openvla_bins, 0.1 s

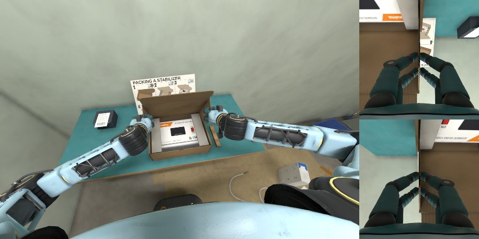R 153 -38 606, -14 -30 94, -98 15 -10, 0, tips 18 -6 130, 19 7 131, -19 7 130, -19 -6 130. L -167 1 576, -13 -30 95, -99 11 -10, 0, tips 18 6 130, 19 -7 131, -19 -6 130, -19 6 130. Base. Head -9 53. Camera 724, 0 -60 -80

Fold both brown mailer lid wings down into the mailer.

130 138 130 132 128 127 1 128 128 128 128 128 128 128 128 128 128 128 128 129 138 130 133 128 130 0 128 128 128 128 128 128 128 128 128 128 128 128 128 128 128 128 128
